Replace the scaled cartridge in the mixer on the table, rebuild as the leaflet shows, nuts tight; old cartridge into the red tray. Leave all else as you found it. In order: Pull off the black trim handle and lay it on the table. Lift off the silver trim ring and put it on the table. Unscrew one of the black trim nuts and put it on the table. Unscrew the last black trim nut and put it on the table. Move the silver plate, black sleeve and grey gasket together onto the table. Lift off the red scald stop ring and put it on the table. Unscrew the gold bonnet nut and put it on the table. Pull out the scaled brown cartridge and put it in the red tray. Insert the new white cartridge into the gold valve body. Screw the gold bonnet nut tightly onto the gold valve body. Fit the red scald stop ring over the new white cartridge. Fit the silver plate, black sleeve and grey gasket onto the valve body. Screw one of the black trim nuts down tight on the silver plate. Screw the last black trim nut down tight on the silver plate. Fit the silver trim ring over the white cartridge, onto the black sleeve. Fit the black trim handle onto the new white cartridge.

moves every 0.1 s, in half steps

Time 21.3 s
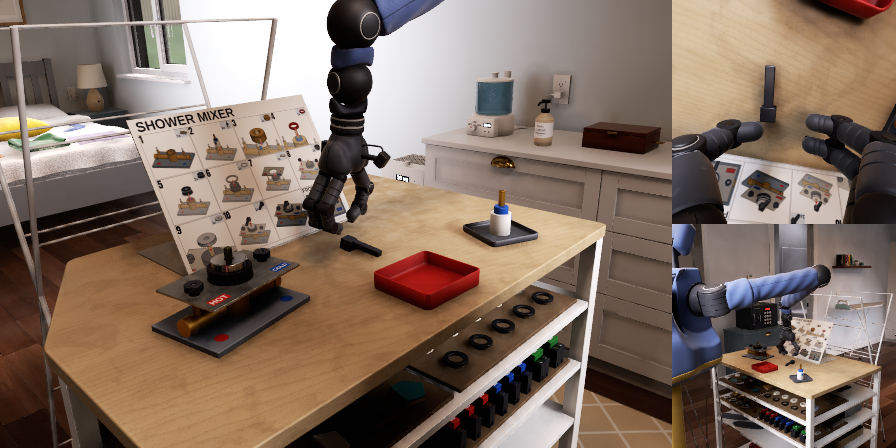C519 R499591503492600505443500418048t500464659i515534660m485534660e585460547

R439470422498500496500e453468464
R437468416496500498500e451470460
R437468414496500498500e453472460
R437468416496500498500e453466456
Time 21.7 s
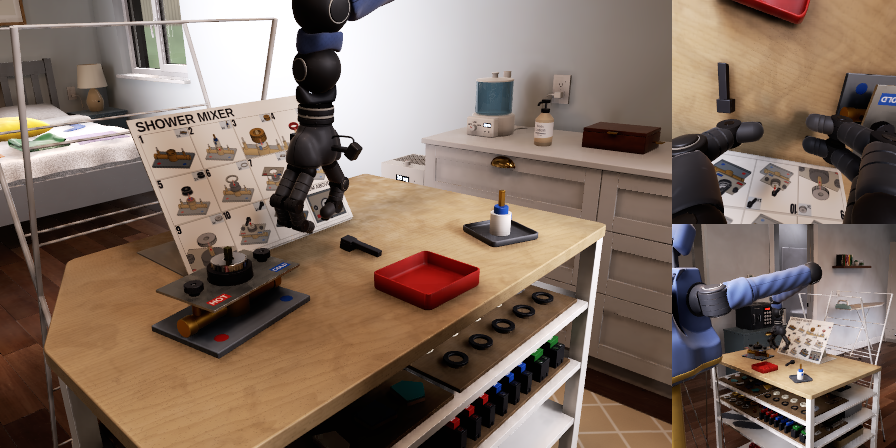C519 R486583486494600503442499418048t500464658i515535660m485534660e571457537

R437468416496500496500
R437468416
R435470416498500498500
R435472414498500498500e454472444
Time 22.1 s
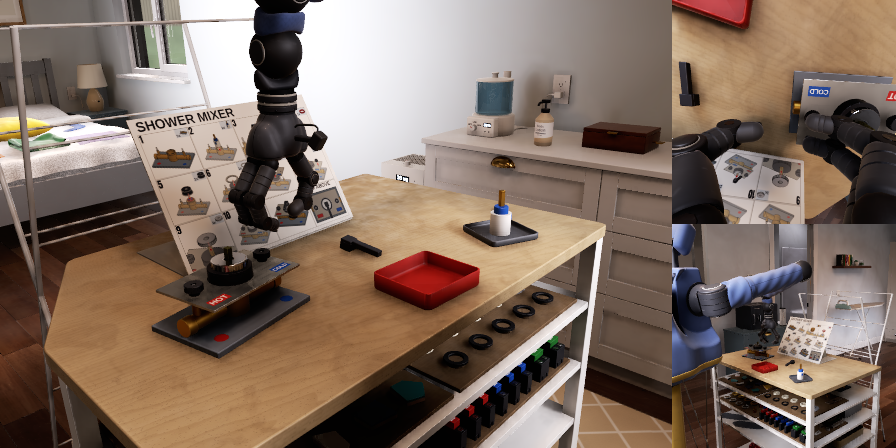C519 R474576468496600501442499418048t500464658i515535660m485534660e557454524

R437474414496500498500e454470440
R443482422496500498500
R448490432
R460508451498500498500
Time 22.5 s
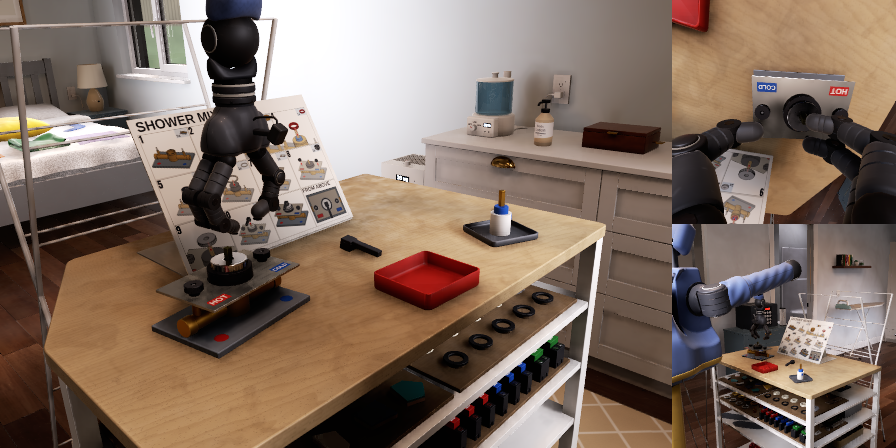C519 R462571452498600499442498418048t500464658i515535660m485534660e546453511

R471522465
R483536481
R492536494498500500500
R496526500
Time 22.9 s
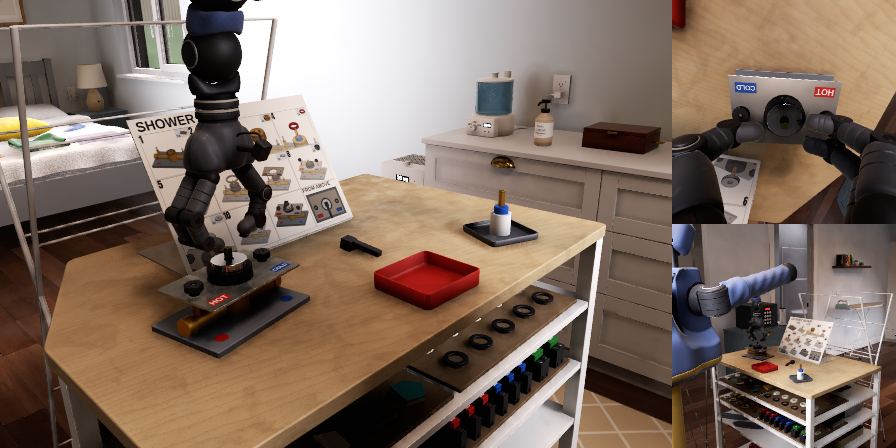C519 R459576447499600498442498418048t500464658i515535660m485534660e542458506

hold
R496504498
hold
hold
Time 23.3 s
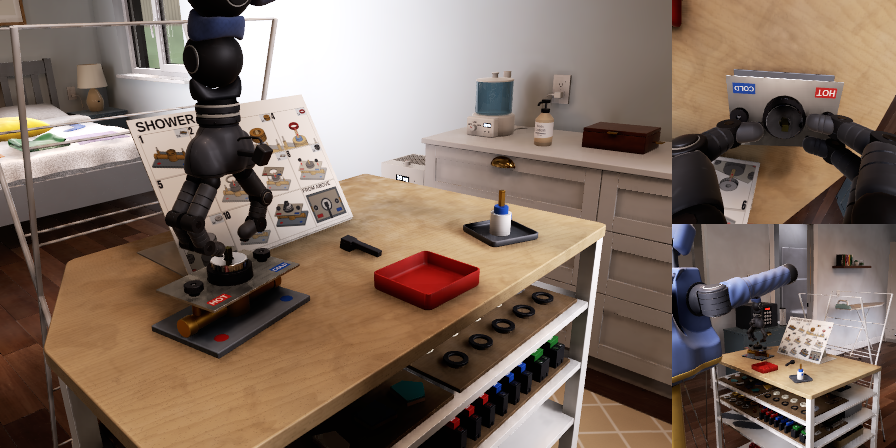C519 R459577447498600498442497418048t500464658i515535660m485534660e542458507

R496508500
R496512500
R496516498
R496516498e508484506
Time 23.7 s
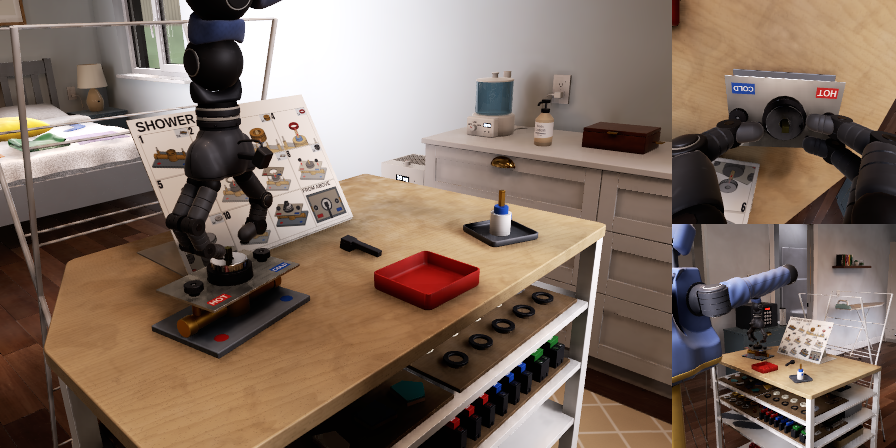C519 R459579447498600498442497418048t500464658i515535660m485534660e541459507

R496514498e508478504
R496512498e510482508
R498514500
R496516502
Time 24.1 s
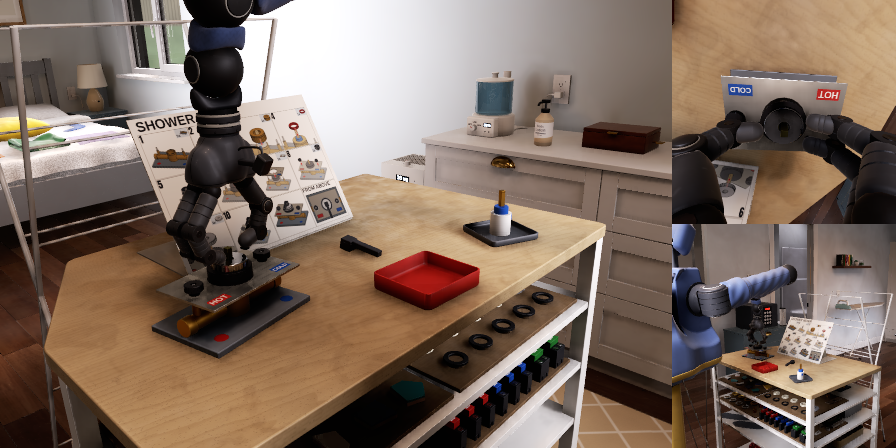C519 R459581447498600498442497418048t500464658i515535660m485534660e541460506

R496516500
R496514498
R496514500
R496514500
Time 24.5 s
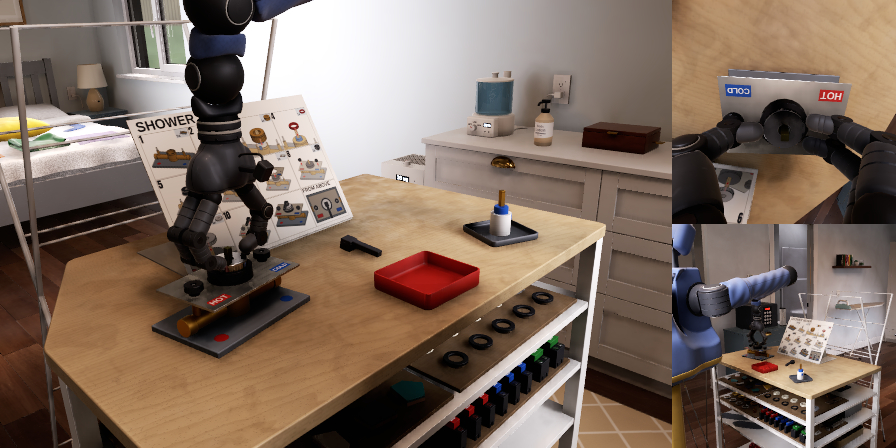C519 R459583447498600498442497418048t500464658i515535660m485534660e541461506

R496514500
R496514500
R496514500
R496504500t500500501
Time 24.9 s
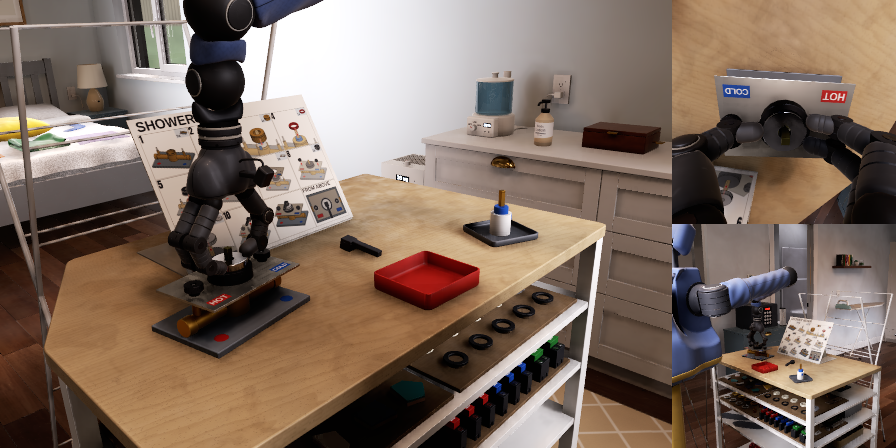C519 R459585447498600498442497418048t500464658i515535660m485534660e540462506

hold
Rt500499501
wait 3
Rt500501501i500498500m500499500
Rt500504500i500495500m500495500
R496504498
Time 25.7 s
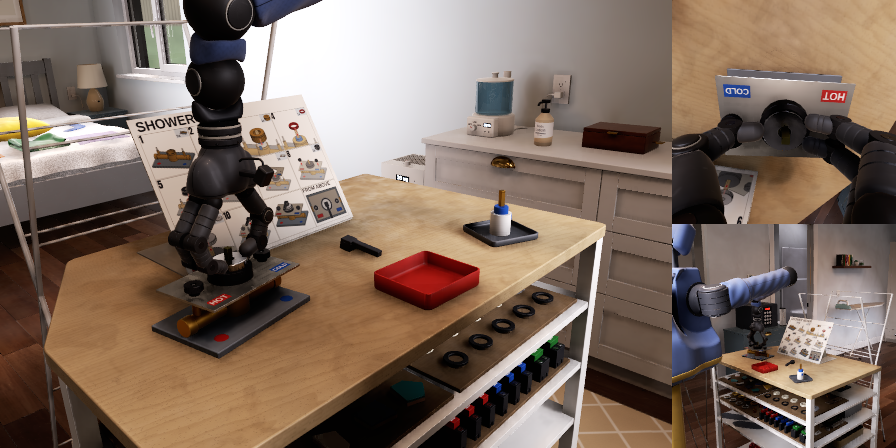C519 R459584447498600498442497418045t500466659i515532660m485533660e540462506

R496504498t500499500i500495500m500500501
Rt500503499i500497499m500496499
Rt500508497i500494498m500493498
Rt500513495i500491496m500489496
Rt500513495i500491497m500489496
Rt500513495i500489496m500488496
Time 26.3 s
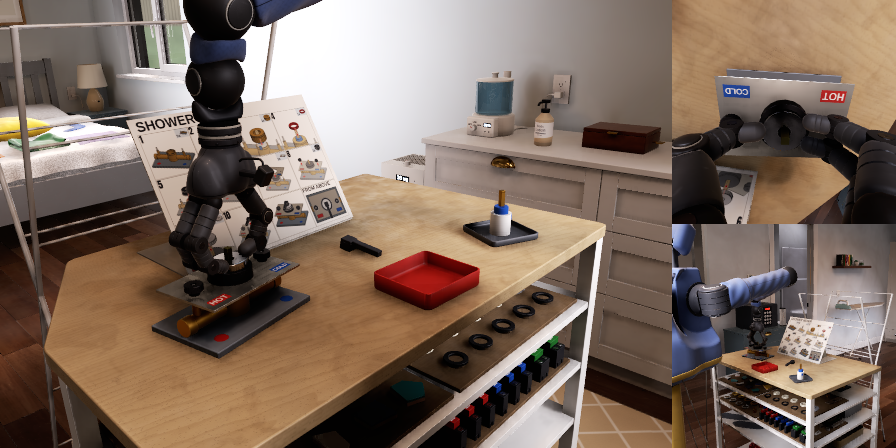C519 R459584447498600498442497418041t500467658i515531660m485531660e540462506

hold
R496504500
Rm500489496
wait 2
R496496500
R496486500
R496478498
R498478498
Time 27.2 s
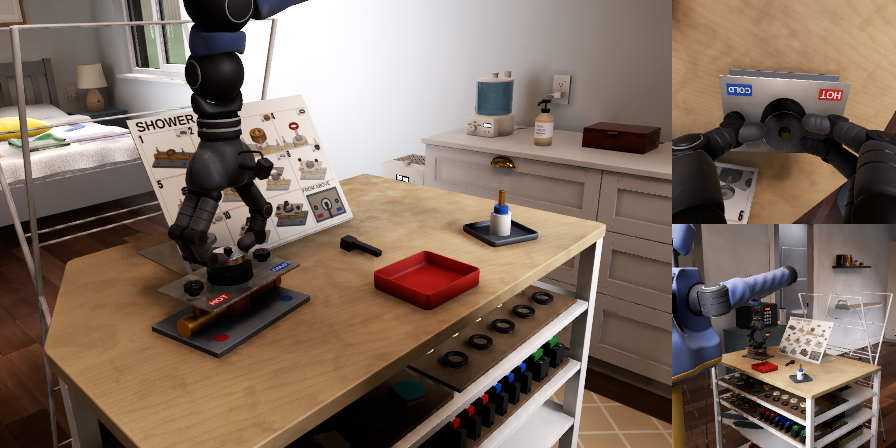C519 R459581447498600498442497418041t500467658i515531660m485531660e541460506

R496476498
R496478500
R500472502
R504470508
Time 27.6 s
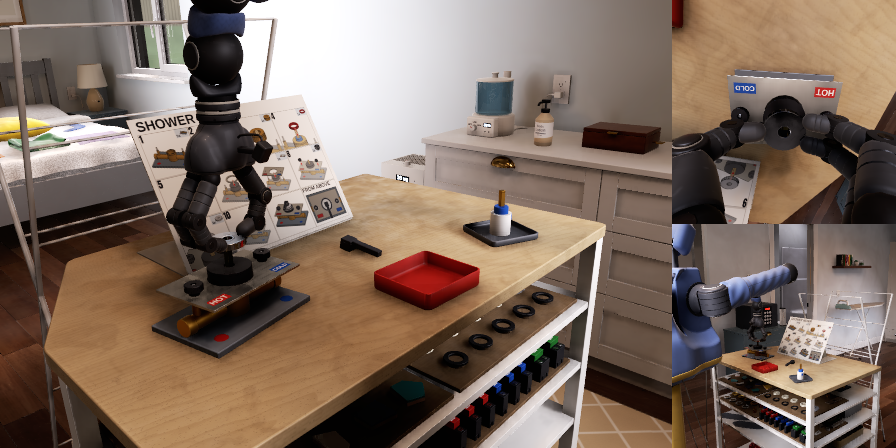C519 R459575447498600498442497418041t500467658i515531660m485531660e542457507

R513478522
R523492539e541466541
R536508559e552470556
R548518572
